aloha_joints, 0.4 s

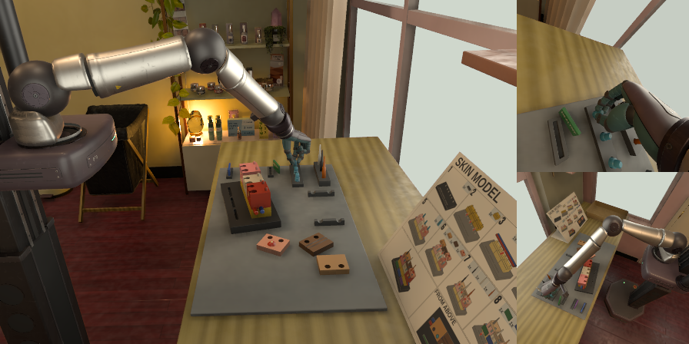R joints -17 82 35 59 103 -13 -142, 625 425 49, 3 4 -100, 71 71 5, 2, tips 16 38 123, 24 53 125, 7 57 125, -10 40 64, -21 39 57. Torso joints 857. Base. Camera 516 -834 615, -1 90 -43, 100 -1 -4
[-0.291, 1.431, 0.607, 1.033, 1.796, -0.232, -2.474, 0.02, 0.016, 0.038, 0.123, 0.024, 0.053, 0.125, 0.007, 0.057, 0.125, -0.010, 0.040, 0.064, -0.021, 0.039, 0.057, 0.857, 0.000, 0.000, 0.000]

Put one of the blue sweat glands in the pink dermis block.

[-0.270, 1.358, 0.625, 1.104, 1.802, -0.255, -2.465, 0.00, 0.016, 0.049, 0.119, 0.022, 0.048, 0.123, 0.006, 0.050, 0.122, -0.010, 0.040, 0.060, -0.021, 0.040, 0.054, 0.857, 0.000, 0.000, 0.000]
